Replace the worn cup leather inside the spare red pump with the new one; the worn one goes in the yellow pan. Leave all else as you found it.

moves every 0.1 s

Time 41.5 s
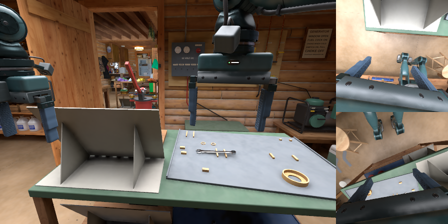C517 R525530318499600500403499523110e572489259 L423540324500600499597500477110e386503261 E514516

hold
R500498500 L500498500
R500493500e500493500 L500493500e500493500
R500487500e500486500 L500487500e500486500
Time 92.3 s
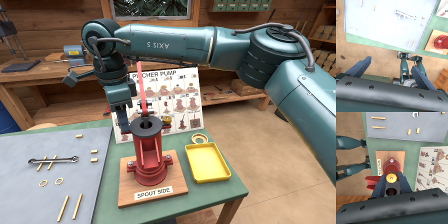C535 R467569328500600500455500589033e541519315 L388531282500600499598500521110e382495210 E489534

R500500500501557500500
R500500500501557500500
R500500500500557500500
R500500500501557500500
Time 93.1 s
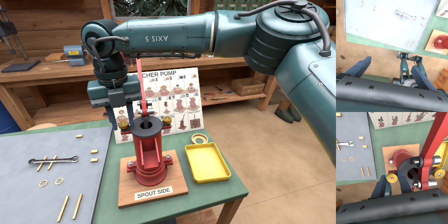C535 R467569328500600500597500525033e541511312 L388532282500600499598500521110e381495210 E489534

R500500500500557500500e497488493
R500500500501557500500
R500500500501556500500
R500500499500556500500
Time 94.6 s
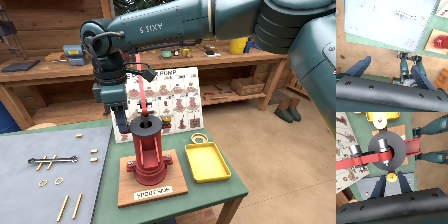C535 R467569328500600500527500404033e538501306 L388531282500600499598500521110e382495210 E489534

hold
hold
hold
hold
R500500500500487500500
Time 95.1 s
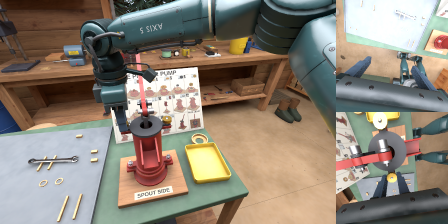C535 R467569328500600500529500404026e538501306 L388531282500600499598500521110e382495210 E489534

R500500500500465500500
R500500501499449500500
R500500501499444500500
R500499501499444500500
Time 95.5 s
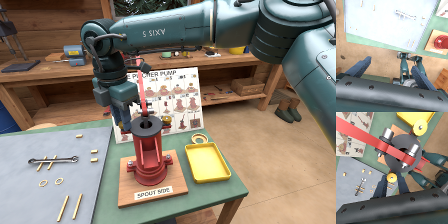C535 R467569328500600500579500439026e540505309 L388531282500600499598500521110e381495210 E489534

R500499501500444500500e502507505
R500499501500443500500
R499499501500443500500
R499499502499444500500
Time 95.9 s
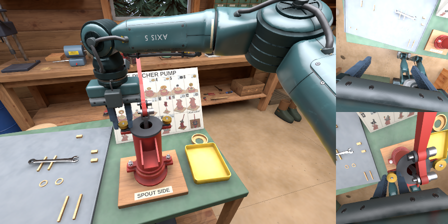C535 R467569328500600500596500528026e541510311 L388531282500600499598500521110e381495210 E489534

R499499502499444500500
R499499502500443500500
R499499501500443501500
R499499501500443501500
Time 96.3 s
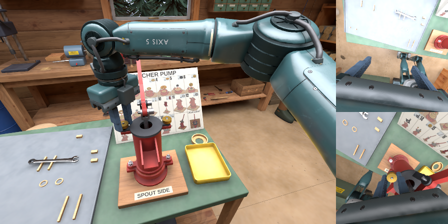C535 R468569328500600500543500590026e541514313 L388532282500600499598500521110e381495210 E489534

R499499501499444500500
R498499501499444500500e499506502
R498499501499443500500
R498499501499443501500
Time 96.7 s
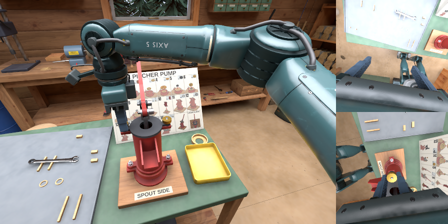C535 R467569328501600500462500593026e541518314 L388532282500600499598500521110e381495210 E489534

R499499501499443501500
R499499501499444500500
R499499500500444500500
R499499500500443500500
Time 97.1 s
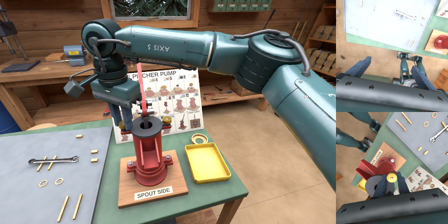C535 R467569328500600500406500535026e541521316 L388532282500600499598500521110e381495210 E489534

R499499500499443500500
R499499500499443500500
R499499500499443500500e499502500
R499499500500443500500
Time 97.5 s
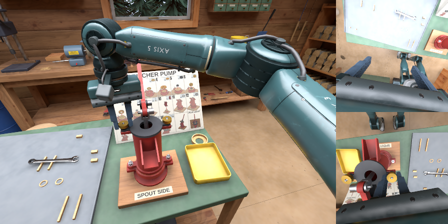C535 R467568328500600500412500453026e541523316 L388531282500600499598500521110e381495210 E489534

R500499500500444500500
R500499500500456500500
R500499501500478499500
hold
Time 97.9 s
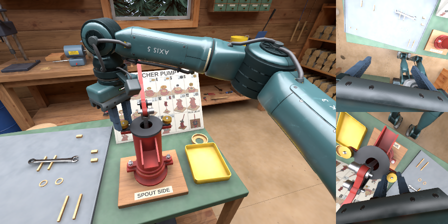C535 R467568328500600500446500416026e541525316 L388531282500600499598500521110e382495210 E489534

hold
R500499501500500500510
R500499501500500500507
hold
